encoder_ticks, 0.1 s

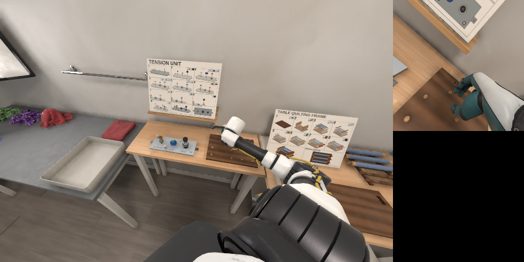R joints -7 57 103 25 -68 60, 419 -542 896, 0 0 -100, 74 -68 0, 23, tips 15 28 125, 24 66 126, 6 66 125, -10 40 66, -22 39 59. Torso joints 375. Base. Head -37 41. Camera 68 -57 1483, 59 -45 -67, -60 -80 1
1968,2699,3218,2331,1276,2731,23,15,28,125,24,66,126,6,66,125,-10,40,66,-22,39,59,375,0,0,2048,1630,2517

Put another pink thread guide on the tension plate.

1897,2807,3150,2414,1401,2761,23,15,27,125,24,66,126,6,66,125,-10,40,66,-21,39,60,375,0,0,2048,1630,2517
